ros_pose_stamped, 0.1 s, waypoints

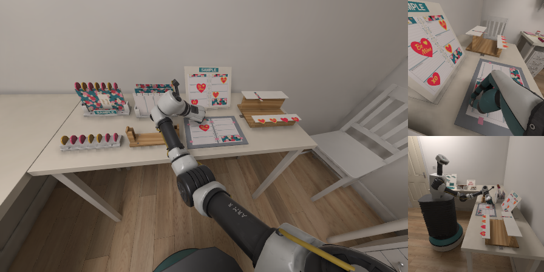R 700 -289 810, 46 -20 -86, -30 -95 5, 0, tips 15 34 125, 17 49 124, 6 44 68, -10 41 60, -21 40 55. Base. Head -26 34. Camera 178 -41 1262, 60 -36 -71, -43 -90 9
pose: {position: {x: 0.6995, y: -0.2888, z: 0.8095}, orientation: {x: 0.955, y: -0.142, z: 0.252, w: 0.065}}
gripper: {position: 0.0000}
thumb: {thumb_x: 0.0151, thumb_y: 0.0344, thumb_z: 0.1250}
index: {index_x: 0.0172, index_y: 0.0486, index_z: 0.1245}
middle: {middle_x: 0.0065, middle_y: 0.0438, middle_z: 0.0675}
ring: {ring_x: -0.0095, ring_y: 0.0413, ring_z: 0.0605}
little: {little_x: -0.0210, little_y: 0.0404, little_z: 0.0547}
base: {forward: 0.0000, left: 0.0000, turn_left: 0.000}
head: {pan: -0.452, tilt: 0.599}

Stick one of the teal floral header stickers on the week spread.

pose: {position: {x: 0.7013, y: -0.2854, z: 0.8068}, orientation: {x: 0.957, y: -0.127, z: 0.257, w: 0.038}}
gripper: {position: 0.0074}
thumb: {thumb_x: 0.0151, thumb_y: 0.0243, thumb_z: 0.1244}
index: {index_x: 0.0153, index_y: 0.0601, index_z: 0.1255}
middle: {middle_x: 0.0065, middle_y: 0.0438, middle_z: 0.0691}
ring: {ring_x: -0.0096, ring_y: 0.0413, ring_z: 0.0605}
little: {little_x: -0.0206, little_y: 0.0404, little_z: 0.0548}
base: {forward: -0.0001, left: -0.0002, turn_left: 0.000}
head: {pan: -0.450, tilt: 0.599}
